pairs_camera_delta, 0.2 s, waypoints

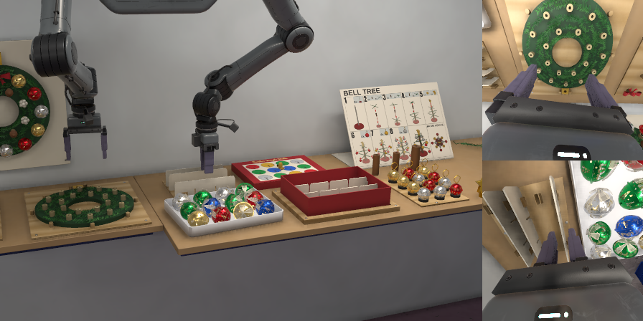R -108 24 2183, -1 95 32, 34 30 -89, 24. L -462 -17 2053, -1 95 32, -98 5 -17, 94. Base. Camera 818, 0 -95 -32

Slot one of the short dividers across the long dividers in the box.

R: position x=-5 y=+30 z=+11 rotation rx=+0.1 ry=+0.0 rz=+0.0 | L: position x=+0 y=+0 z=+0 | base forward=+0 left=+0 turn_left=+0.0
